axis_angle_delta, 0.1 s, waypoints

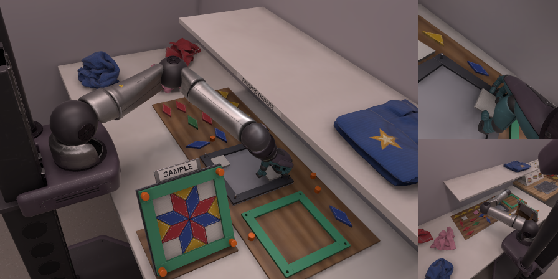R 600 -175 25, 0 5 -100, 100 1 0, 28, tips 16 17 107, 17 75 108, 6 45 64, -10 42 58, -22 41 52. Base. Camera -6 -810 851, 38 67 -64, 89 -45 7

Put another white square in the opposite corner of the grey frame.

position: 0.0 0.0 -0.4; rotation: -0.94 -0.35 -0.02 0.9; gripper: 1.3; thumb: 0.0 0.2 -0.1; index: 0.1 -0.6 -0.2; middle: 0.0 0.0 0.0; ring: 0.1 -0.1 0.1; little: 0.1 -0.1 0.0
base: -0.1 0.0 0.0
